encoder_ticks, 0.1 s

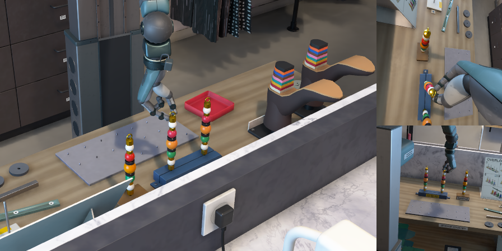R joints 17 71 71 38 103, 645 -149 199, 31 52 -80, -40 -69 -60, 0, tips 9 35 123, 16 57 125, 7 44 70. Torso joints 936. Base. Camera 1837 -829 1048, -72 44 -54, 51 86 4
2242,2853,2858,2480,3223,0,9,35,123,16,57,125,7,44,70,936,0,0,2048

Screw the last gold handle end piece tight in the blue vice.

2235,2851,2864,2478,3341,1,15,33,124,16,57,125,6,44,71,936,0,0,2048
